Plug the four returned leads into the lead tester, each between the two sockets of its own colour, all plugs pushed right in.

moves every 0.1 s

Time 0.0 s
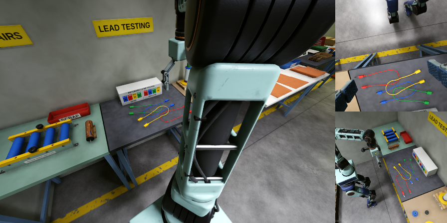C543 R515573373501600500416500445138e516503285

hold
B503498500
B509493499
B518486497
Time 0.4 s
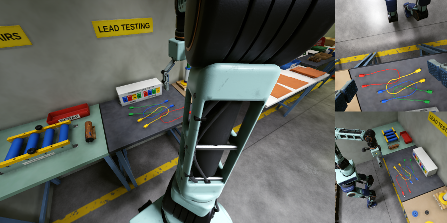C543 R515573373501600500416501445138e516503284

B527480495
B535474494
B540470494
B544467494
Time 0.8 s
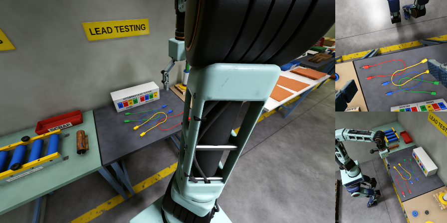C543 R515573373500600500416500445138e516503282

B546466493
B546465493
B543467493
B539471494
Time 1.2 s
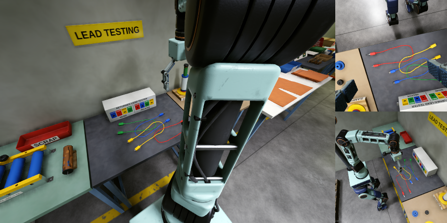C543 R515573373500600500416500445138e516503282

B534475495
B526481496
B517487497
B508494498
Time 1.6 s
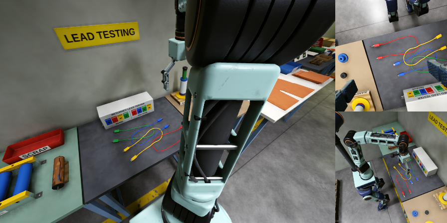C543 R515573373500600499416500445138e516503284

hold
hold
hold
hold
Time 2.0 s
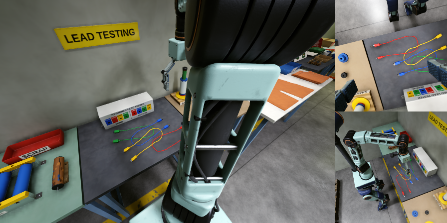C543 R515573373500600500416500445138e516503285

R492506501500498500460
R482513502500495500460
R470521503500490500460
R461528504500487500460
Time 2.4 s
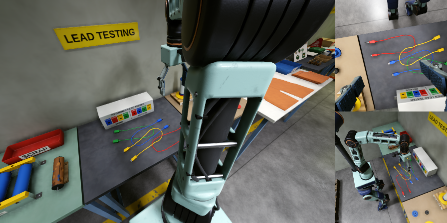C543 R505580374501600500422500437109e516503287

R456532504500486500460
R455532505500486500460
R454532505500486501460
R454533505500486501464
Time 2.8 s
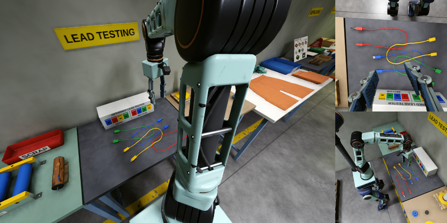C543 R486594376501600499438500422051e515505295

R455533505501486501500
R455532505501486501500
R454532504500486501500
R454533505500486501500
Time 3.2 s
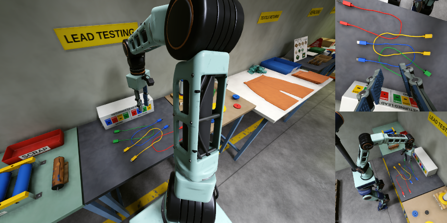C543 R466608378501600499456499410037e513509308

R456532505501486501500
R456532505501486501500e487519533
R454532505501486501500e484522534
R455533505500486500500
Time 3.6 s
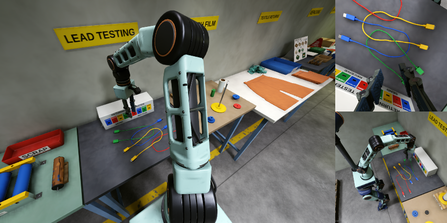C543 R446623380501600499476499403037e507518323

R455532505501486500500
R456532505501486501500
R458534505501486501500
R461537505501486501500
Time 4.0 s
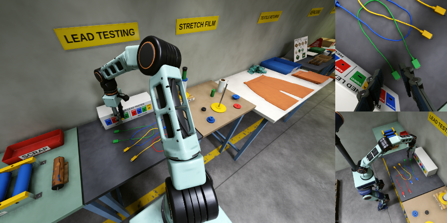C543 R427637382501600500497500400037e495531335

R465541504500486501500
R471542504500487501500
R479535503501489501500
R487523502501493501500
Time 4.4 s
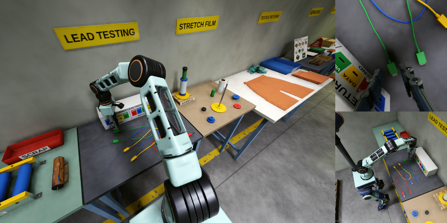C543 R416654383501600499515499401037e484544342

R494511501
R498503501501499501500
hold
hold
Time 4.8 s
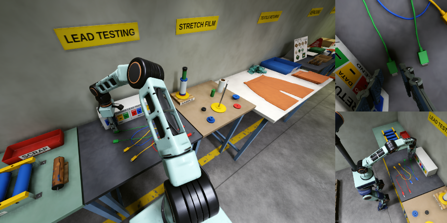C543 R415655383500600500517500401037e483546343

hold
hold
R500508499500498500500
R500516499500496500500
R499521499500496500500
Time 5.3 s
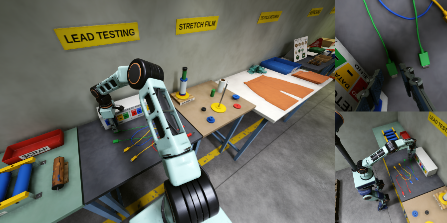C543 R415659383500600500520500402037e482548344

R499519499500497500500
R500516499
R500512500e500508504
hold
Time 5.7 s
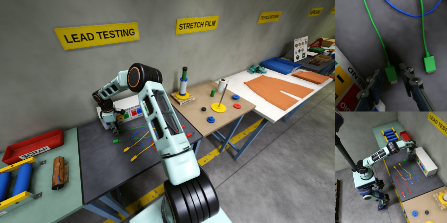C543 R414666382500600500523500403037e481551345

R501502500
R500500500
R500500500500500500463
hold
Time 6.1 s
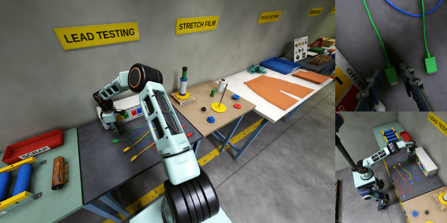C543 R415666382500600500522500403036e481552345

hold
hold
hold
hold
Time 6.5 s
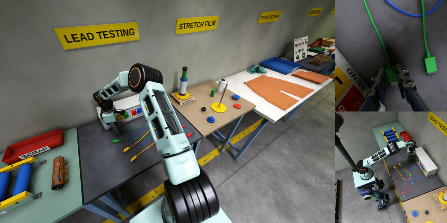C543 R415666382500600500522500403020e481552345

hold
hold
R501492500500504500500
R503481501500508500500
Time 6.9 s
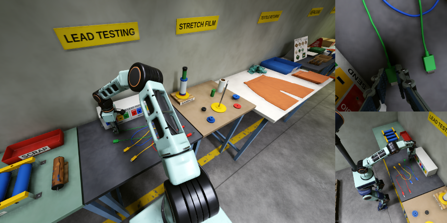C543 R415664382500600500519500402020e482551345

R509469505500514500500
R517461508500519500500
R526459512500522500500
R532464515499523500500
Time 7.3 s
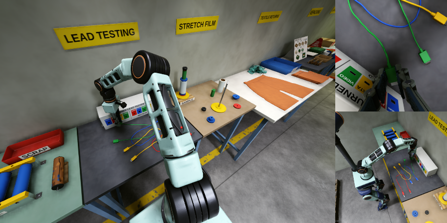C543 R423648387499600501490501401020e487540341

R539477519499523499500
R544490521499522499500
R547500523500522500500e524494502
R549504524500522500500
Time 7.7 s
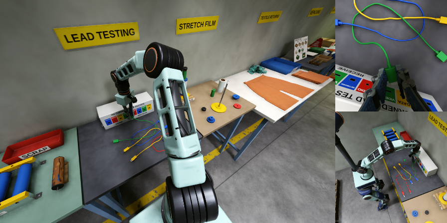C543 R442644396500600500457500410020e497535339

R551506524500523500500
R548506524500523500500
R543508524500522500500
R535511524500522500500
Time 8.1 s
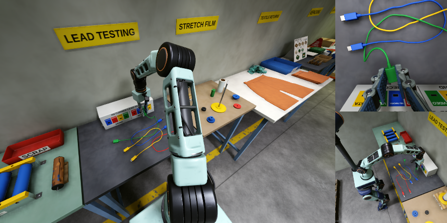C543 R462647406499600500429499429020e505535341

R518516524500521500500
R501518524500518499500
R493515520501512499500
R492509514501506500500
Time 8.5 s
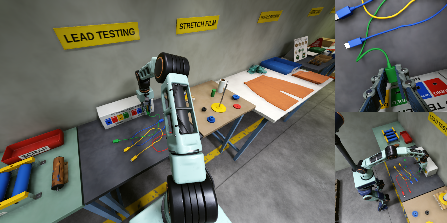C543 R464654415500600500415500447020e503543346

R496503508501503500500
hold
R499500501
hold
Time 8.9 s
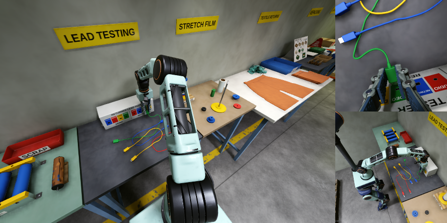C543 R462654417500600501414500449020e502545348

hold
hold
hold
hold
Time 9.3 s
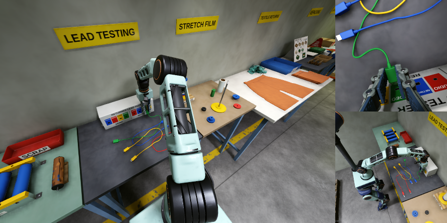C543 R462654417500600501414500449020e502545348

hold
R499500499
R498500498500499499500
R497500498
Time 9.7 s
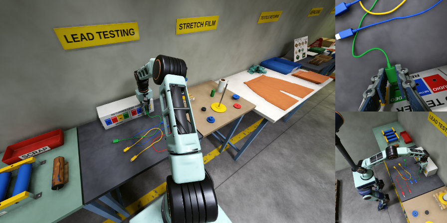C543 R462654416500600501415501448020e501545348

R497500499
hold
R499500501
hold
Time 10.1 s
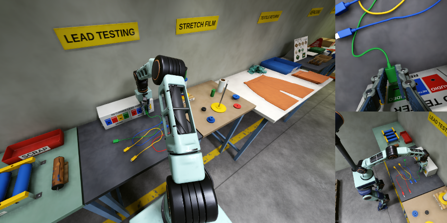C543 R461654417501600501415501448020e500545348

hold
hold
R499499502
R498499504
R497500505
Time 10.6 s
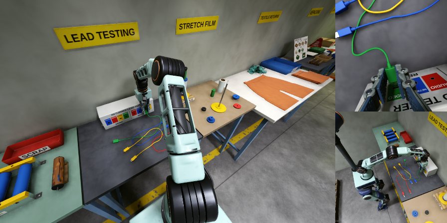C543 R461654417501600500415501448020e500546348

R496500506
R495500509
R494500511
R492500514
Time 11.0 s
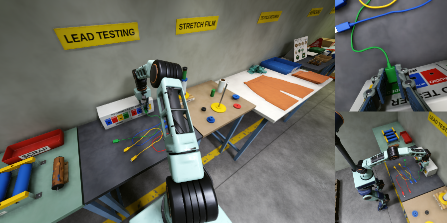C543 R459654420501600499415501448020e498550350

R490500516
R492500513
R493501512
R497501505
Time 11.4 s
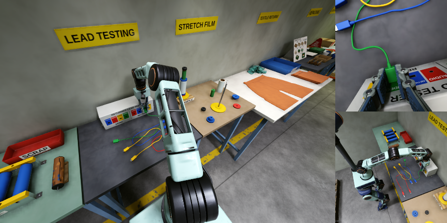C542 R458654422502600498415501448020e496553352

R501501498
R502500497
R501500497
hold
hold
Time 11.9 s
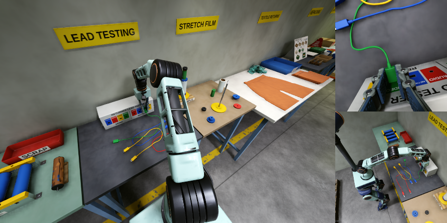C543 R459654421500600501414501448020e498549349

R501500497499500499510
hold
hold
hold
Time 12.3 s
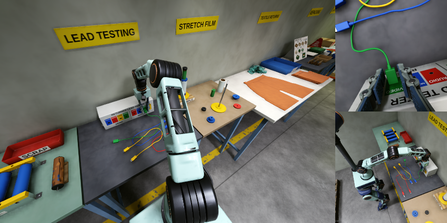C543 R459654420501600500414501448030e498549349

hold
hold
R501493499
R500486496500499500500
R496478487500494501500e507482491
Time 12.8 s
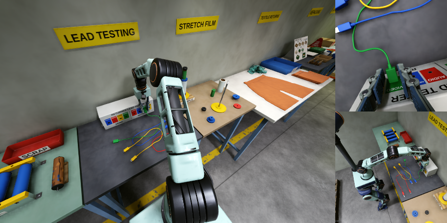C543 R459651419501600500415501448030e498547348

R489475478500487500507e507477487
R480479469500480500500
R471487461499475500500
R468495457499473500500
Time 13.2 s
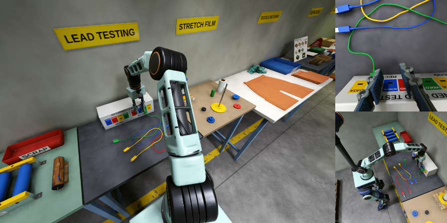C543 R451643407501600501432501426037e500537342

R467500456500472500500
R467503456500472500500
R466503455499472500500
R466503456499472500500
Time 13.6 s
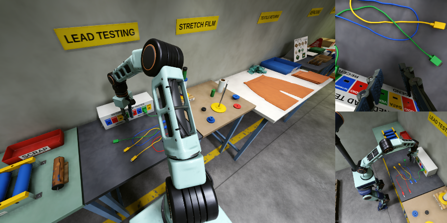C543 R437643387501600501468501405037e496532336

R466504456499472500500
R468508458500473500500e489501497
R471512461500475500500
R478513470499480501500
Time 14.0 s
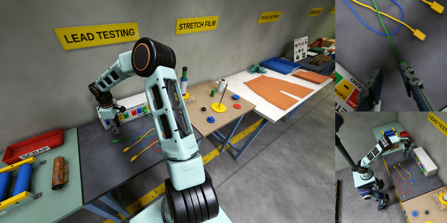C543 R423647369501600501509501400037e490531334

R485511481499486501500
R493507491499493500500
hold
R500500500
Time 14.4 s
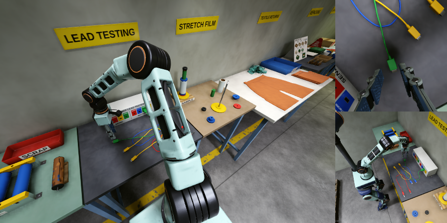C543 R419650364501600500522500402037e488533335

hold
R500502500
R500511499500498500500
R500522499500497500500
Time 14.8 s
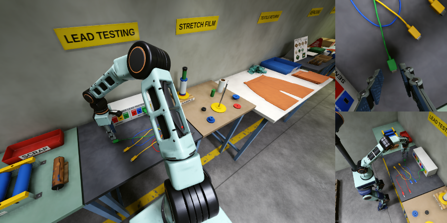C543 R419652364500600500523500403037e487534335

R500530499500497500500
R500532499500497500500
R500525499
R501517500501499501500
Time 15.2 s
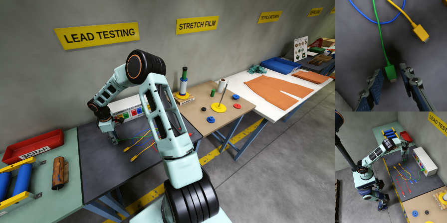C543 R419664363501600499527499404037e484540339

R500508500
hold
R500500500
R500500500500500500463
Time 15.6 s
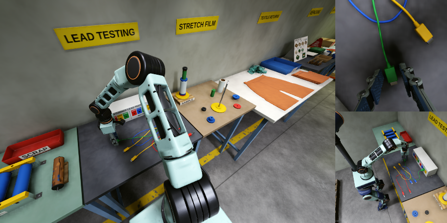C543 R419666363500600500527500404037e484540339

hold
hold
hold
hold
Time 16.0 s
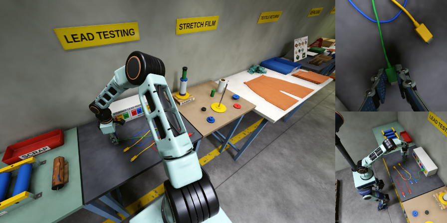C543 R419666363500600500527500404020e484540339

hold
hold
hold
R501492500500506500500
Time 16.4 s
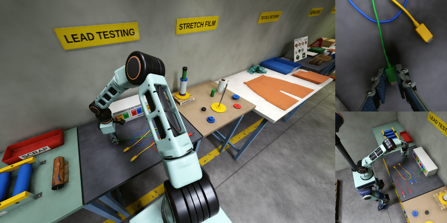C543 R419666363500600500526500404020e484541339

R502483502500513500500
R505473507500521500500
R510467515500528500500
R515466523499532500500
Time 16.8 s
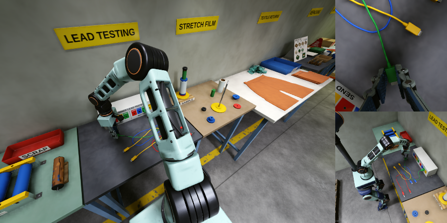C543 R422654367500600501491501400020e486534335

R519472528499533500500
R523485534500532500500
R524497538500532500500e509504507
R521505539500533500500e505511512
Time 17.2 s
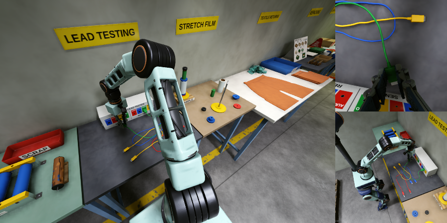C543 R432648383499600500445500417020e491532335

R516510538500533500500
R504512532500529500500
R494513528501525500500
R491509520501515500500
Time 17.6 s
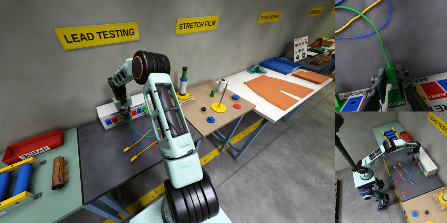C543 R433653396500600500416500446020e488540340

R493505512501507500500
R496501506
R498501502
hold
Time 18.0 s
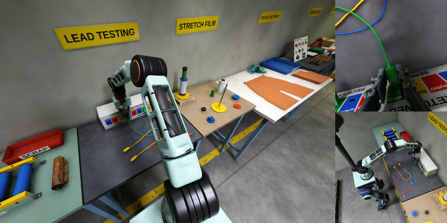C543 R431654398500600501414500449020e485543341

hold
hold
R499499503
R498499506
R497500507
